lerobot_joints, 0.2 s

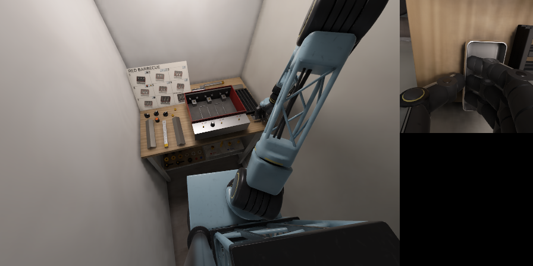R joints 27 35 -9 115 16 29 -56, 566 -333 33, 6 1 -100, 99 14 6, 0, tips 0 -13 174, 30 8 177, 0 8 177, -30 7 177. Torso joints 498. Base. Camera 10 194 795, 53 -7 -84, -13 -99 0
{"j1.pos": 27.0, "j2.pos": 34.9, "j3.pos": -9.1, "j4.pos": 114.7, "j5.pos": 16.0, "j6.pos": 28.9, "j7.pos": -56.4, "grip.pos": 0, "thumb_x.pos": 0.0, "thumb_y.pos": -12.8, "thumb_z.pos": 174.4, "index_x.pos": 30.3, "index_y.pos": 7.9, "index_z.pos": 176.7, "middle_x.pos": 0.0, "middle_y.pos": 7.7, "middle_z.pos": 176.8, "ring_x.pos": -30.3, "ring_y.pos": 7.5, "ring_z.pos": 176.8, "t1.pos": 497.8, "forward.pos": 0.0, "left.pos": 0.0, "turn_left.pos": 0.0}

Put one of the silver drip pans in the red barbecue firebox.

{"j1.pos": 26.3, "j2.pos": 31.2, "j3.pos": -9.7, "j4.pos": 114.3, "j5.pos": 13.9, "j6.pos": 33.0, "j7.pos": -56.6, "grip.pos": 0, "thumb_x.pos": 0.0, "thumb_y.pos": 7.8, "thumb_z.pos": 163.9, "index_x.pos": 30.3, "index_y.pos": -3.2, "index_z.pos": 171.7, "middle_x.pos": 0.0, "middle_y.pos": -3.4, "middle_z.pos": 171.7, "ring_x.pos": -30.3, "ring_y.pos": -3.7, "ring_z.pos": 171.7, "t1.pos": 498.0, "forward.pos": 0.2, "left.pos": 0.0, "turn_left.pos": 0.0}
